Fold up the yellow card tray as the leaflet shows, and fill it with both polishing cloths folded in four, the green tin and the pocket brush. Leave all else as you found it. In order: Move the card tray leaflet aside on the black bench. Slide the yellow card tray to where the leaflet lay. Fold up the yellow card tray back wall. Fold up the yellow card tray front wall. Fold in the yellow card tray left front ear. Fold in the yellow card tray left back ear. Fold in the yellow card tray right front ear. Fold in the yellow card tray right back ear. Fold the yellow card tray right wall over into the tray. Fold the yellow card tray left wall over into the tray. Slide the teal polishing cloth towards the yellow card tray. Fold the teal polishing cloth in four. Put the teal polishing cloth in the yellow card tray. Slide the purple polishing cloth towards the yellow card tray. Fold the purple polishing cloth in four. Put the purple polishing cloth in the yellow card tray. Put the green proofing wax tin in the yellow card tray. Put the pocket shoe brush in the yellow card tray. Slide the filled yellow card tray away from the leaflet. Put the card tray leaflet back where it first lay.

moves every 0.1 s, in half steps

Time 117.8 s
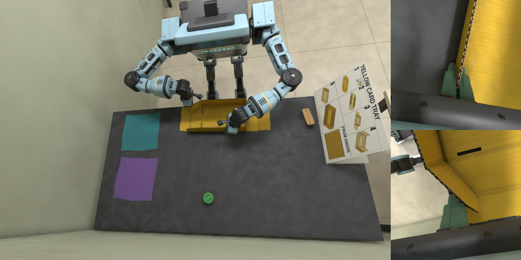C565 R433800415500600500490500400000e359747441 L480802372458591505511500599002e570751408

R525500441e532494464
R539502444500500496500
R549502453497500488500
R554500467497500480500
R551500479497500476500
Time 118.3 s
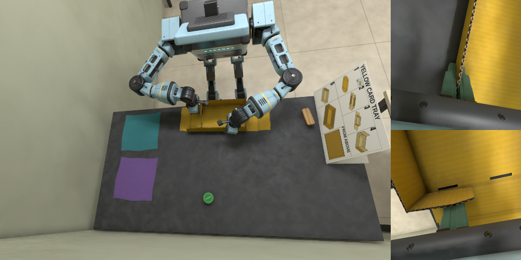C565 R445800404510599499490500400000e367748433 L480802372458591505511500599002e570751408

R543500490497500478500
R540502500499500484500
R540500504499500490500
R539502510500500494500
R535502516
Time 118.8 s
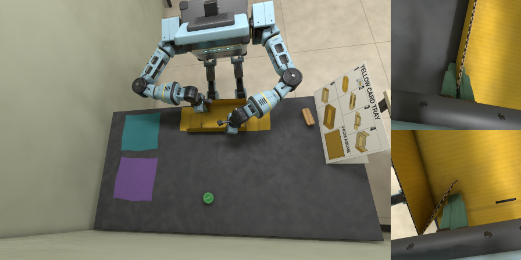C565 R455800405521598498490500400000e370751431 L480802372458591505511500599002e570751408

R527502519
R521500515
R515500511
R508502508
R496502494
